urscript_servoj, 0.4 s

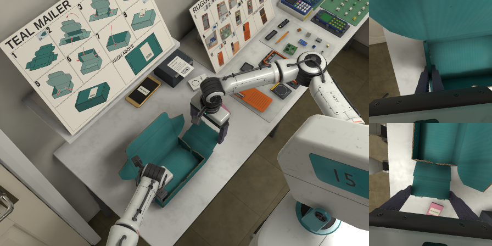R joints 90 32 -94 90 90 -87 -32, 498 -144 893, 0 0 -100, 100 0 0, 113. L joints 102 32 -120 101 90 -62 68, 479 153 837, 11 -1 -99, 1 -100 1, 9. Torso joints 346. Base. Camera 134 371 2100, 32 -35 -88, -73 -68 0
servoj([1.5716, 0.5541, -1.6341, 1.5734, 1.5679, -1.5110, -0.5532]) # right
rq_move(30) # right
servoj([1.7843, 0.5659, -2.0977, 1.7647, 1.5770, -1.0887, 1.1849]) # left
rq_move(238) # left
set_torso([0.346])
set_base([0.000, 0.000, 0.0000])

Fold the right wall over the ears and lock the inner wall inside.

servoj([1.5974, 0.4993, -1.6069, 1.5517, 1.5955, -1.5450, -0.5217]) # right
rq_move(0) # right
servoj([1.7783, 0.5635, -2.1015, 1.7628, 1.5725, -1.0831, 1.1886]) # left
rq_move(255) # left
set_base([0.000, 0.000, 0.0001])
